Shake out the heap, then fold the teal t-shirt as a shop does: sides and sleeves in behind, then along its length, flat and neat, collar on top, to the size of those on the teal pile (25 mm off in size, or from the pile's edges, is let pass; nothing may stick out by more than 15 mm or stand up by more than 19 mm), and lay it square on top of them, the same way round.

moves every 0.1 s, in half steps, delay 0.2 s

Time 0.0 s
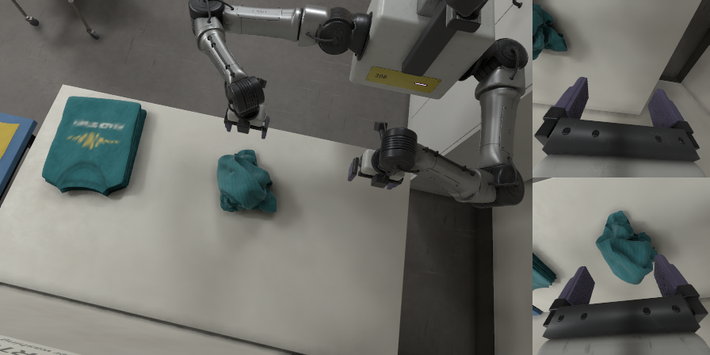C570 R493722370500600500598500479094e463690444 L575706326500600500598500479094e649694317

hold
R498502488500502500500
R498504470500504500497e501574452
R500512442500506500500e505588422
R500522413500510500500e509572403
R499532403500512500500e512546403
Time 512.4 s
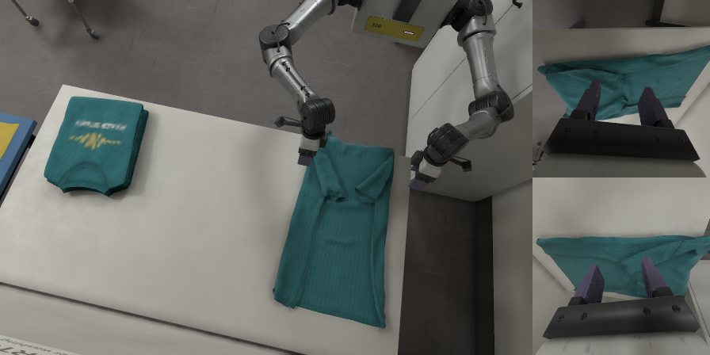C570 R538741355495596474521526594060e515718443 L624741336492597475463474411059e689729393

hold
hold
hold
L499498496
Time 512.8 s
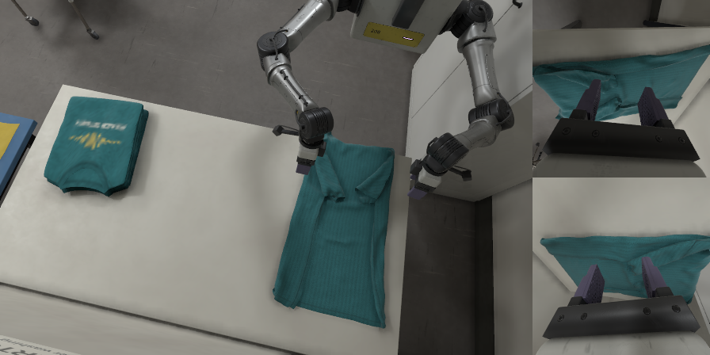C570 R537742351495597474521526594060e514718437 L623741332492597475463474411059e688729387

hold
hold
hold
hold
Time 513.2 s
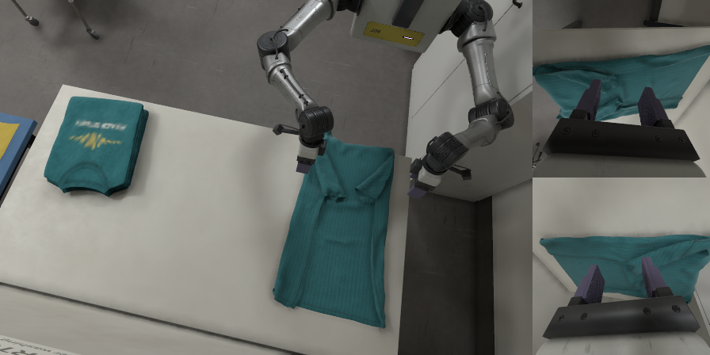C570 R537742351495596474521526594060e514718438 L623742332492597475463474411059e688729388

R501500502 L501500502
R501500504 L501500504 B502500500
R501500507 L502500509 B504500500
R502500509 L502500509 B505500500
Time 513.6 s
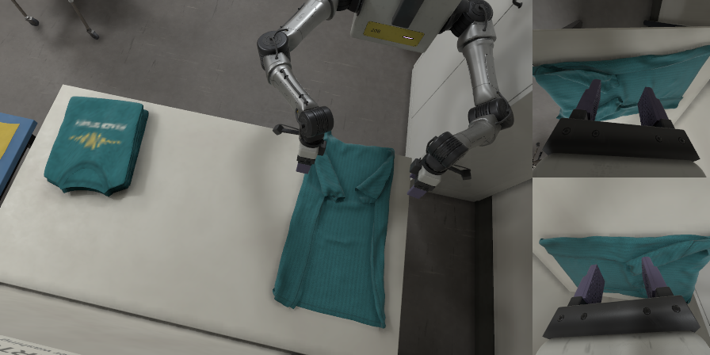C570 R537742351495597474521526594060e513718438 L623742332492597475463474411059e688729388

R503498510 L502498509 B506500500
R505500515 L503500513 B508500500
R504500517 L503500519 B509501500
R503500519 L504500520 B510501500
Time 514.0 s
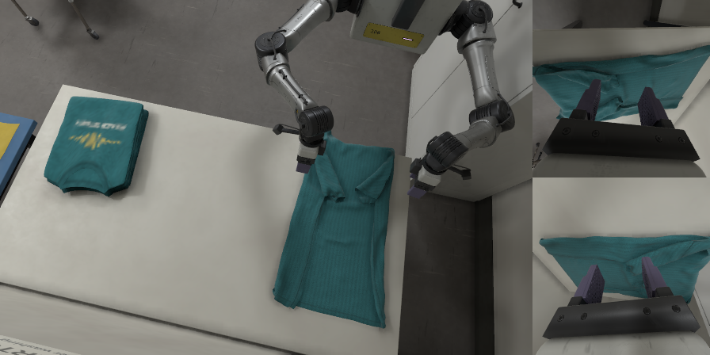C570 R537742352495597474521526594060e512719437 L623742332492597475463474411059e689730386

R505500522 L507498520 B511500500
R505500525 L505500525 B512500500
R504500526 L504502526 B513500500
R506500526 L506502526 B514500500
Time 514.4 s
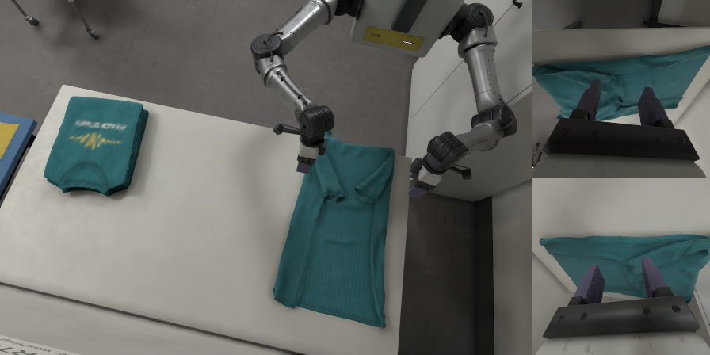C570 R538742352495596474521526594060e508719435 L623741332492597475463474411059e691731382

R505500527 L508500528 B515501500
R506500529 L506498529 B515501500
R509500529 L508500530 B516500500
R507500533 L504500533 B516500500
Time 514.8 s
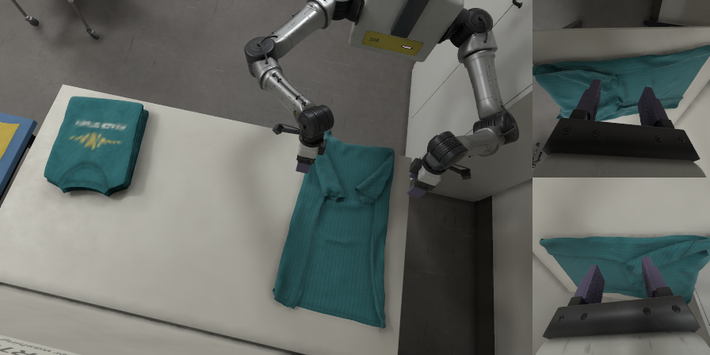C570 R537742352494596474521526594060e503720433 L623742333492597475463474411059e693733377

R504500533 L504500533 B517501500
R507500533 L509500532 B517501500
R509500532 L512500532 B517501500
R507500533 L507500533 B517501500
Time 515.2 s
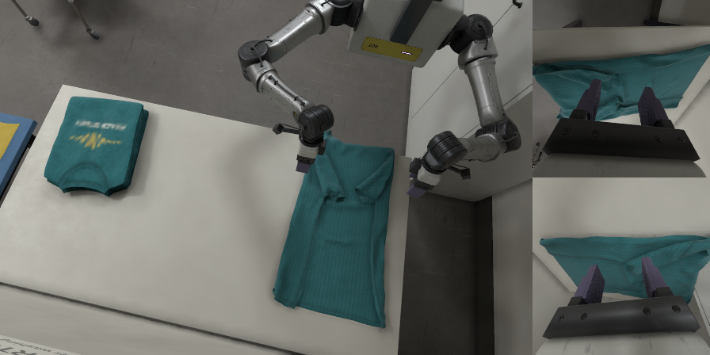C570 R537742352494596474521526594060e498721430 L623742333492597475463474411059e694735370

R506500535 L506502535 B517500500
R507500533e487498516 L504500533 B517500500
R506500532e487496516 L506500532 B517501500
R508500530e489498515 L508500530 B516501500
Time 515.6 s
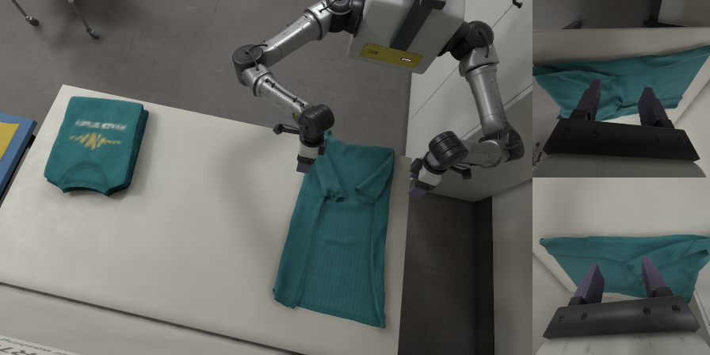C570 R537742352495596474521526594060e494722426 L623742333492597475463474411059e696737364

R509502529e490502513 L509500529 B515500500
R506500532e490500513 L506500532 B515500500
R503498529e490500513 L505500530 B515501500
R505498525e492500512 L505500525 B514501500
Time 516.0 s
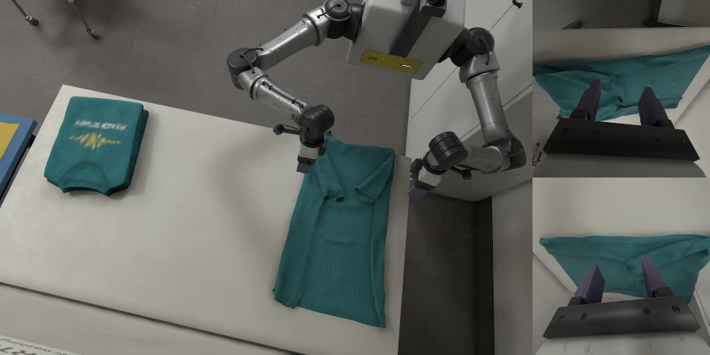C570 R538742351495596474521526594060e490721423 L623742332492597475463474411059e696738358

R508502522e492500512 L508500522 B512500501
R505502525 L504500523e511494501 B511500501
R502500524 L501500523e511492501 B510500500
R503500519 L504500517e508494501 B510500499
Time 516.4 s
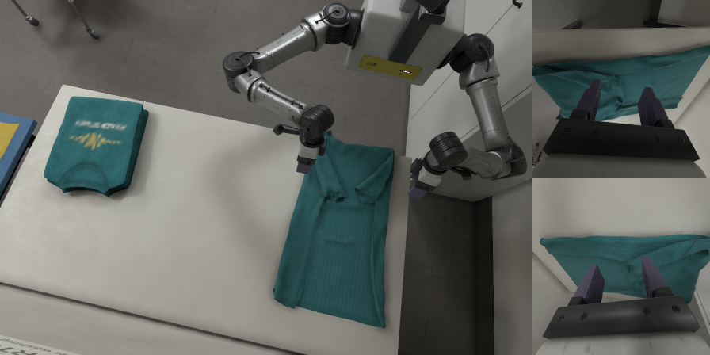C570 R538742351495596474521526594060e486721420 L623742332492597475463474411059e697739352

R503500513 L505500515e508496501 B509501500
R505500512 L503500513 B507501500
R505500512 L505500512 B505500500
R502500512 L502502512 B504500500
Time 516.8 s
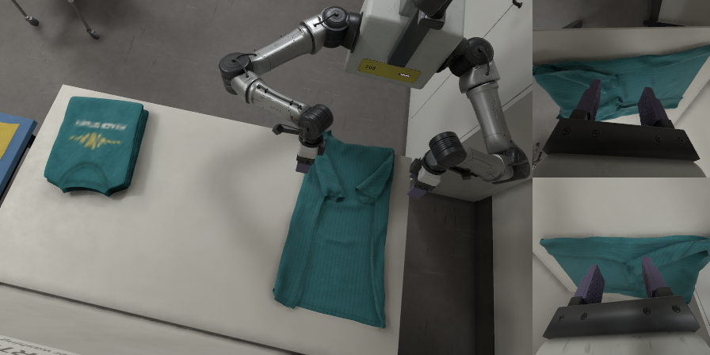C570 R537742352495596474521526594060e484721418 L623742332492597475463474411059e698737348

B503500500
R501500502 L501500502
hold
hold
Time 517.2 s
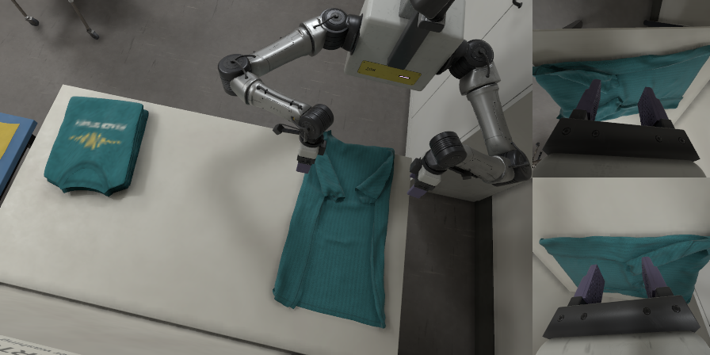C570 R537742351495597474521526594060e483721417 L623742333492597475463474411059e698737347

hold
hold
hold
R508502494500494500500 L501502504500506497500
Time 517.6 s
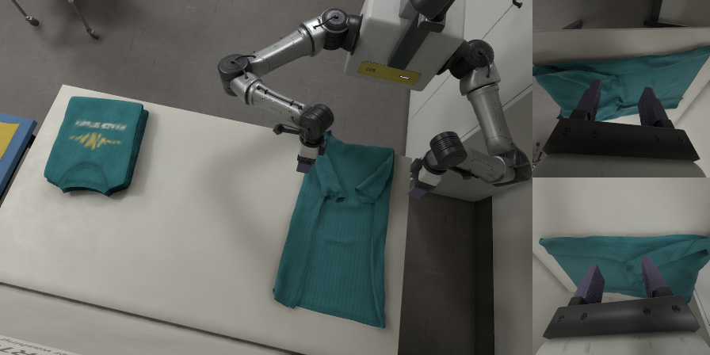C570 R538742352495597474521526594060e483721417 L623742333492597475463474411059e698737347

R517504489500488500496 L500506513502512496503e510484499
R528506481502478499500 L503510521503522492500e516474500
R538508473503470500494 L505512527502530487500e516470500
R545512470503466500500 L503516531504534486500e513470500
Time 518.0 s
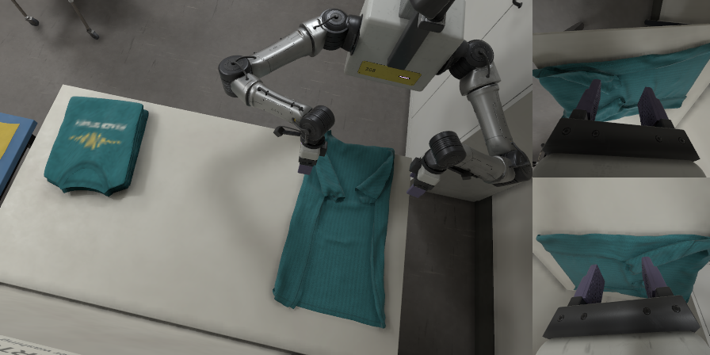C570 R539742350496597474517526595060e484722416 L623742334493597476459475412059e699736347

R545514470502466499497 L500518531504534486493e507470499
R546512471502466499500 L500518531504534486500e507468499
R546512471502466499497 L500518531504534486492e504470499
R546516471502466499500 L502516527507534486500e504470499
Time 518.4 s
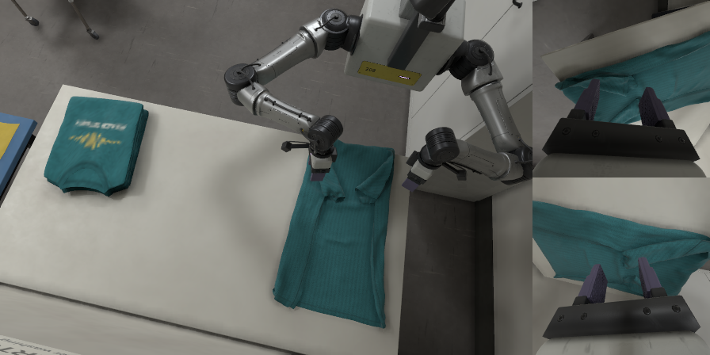C570 R547744345501597476497524597051e489723408 L624745339497598479440482422062e701730347

R546518471502466499497 L501516528507534486493e499468498
R548518473503466500500 L499518527504534486500
R549516474503466500497e520506480 L499520527504534486500e494466500
R549518474502466499500e537508466 L499520527505534488500e497456500
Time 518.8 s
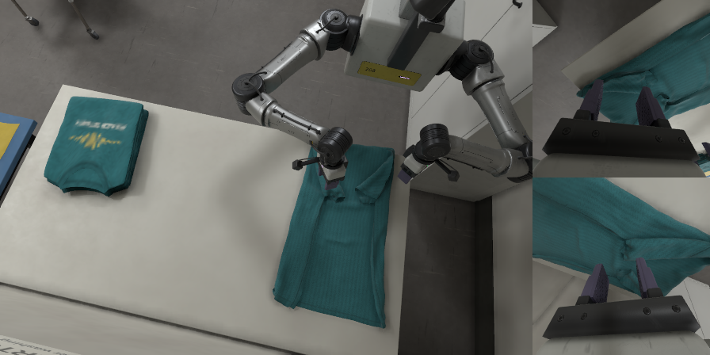C570 R558748338509597479470523593045e496725401 L624750346503599483419493442053e702723346

R550518473502466499500 L500518524505534488500e494462500
R553520473502466499500 L498520523507534489503e492472499
R552518474500466500497 L495518522507536489500e490476498
R552522474499466498500 L497520524507536489500e487486498
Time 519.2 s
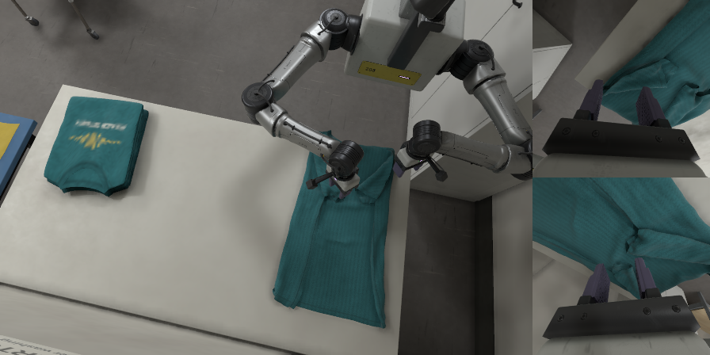C570 R568752332514598484448521583042e504727394 L624754352509598485407503464053e700716346

R553524476497466497500 L495522522507534489500
R554524477496468498500 L495522522508534491495
R556524476496468498500 L495522522509534489500
R557526475496466498500 L494524521508534488500
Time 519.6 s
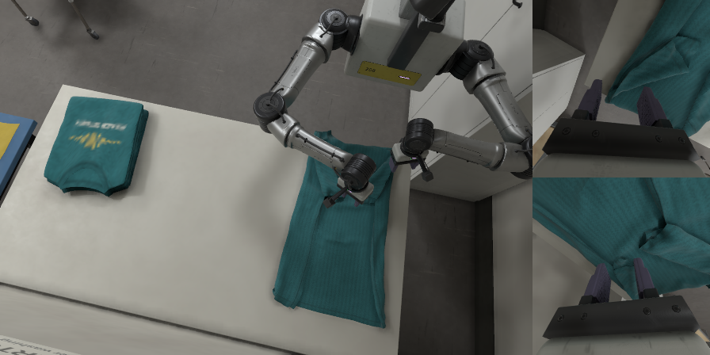C570 R580756327519597488429522567039e513729387 L623758357513598487401512490056e697713346

R557528475495466497496 L493522519507534489500
R556530476495466497500 L493522519505536490500
R557532478497466497500 L494524518507534489500e476496497
R554528480497470497506 L496522517508530491500e477492498
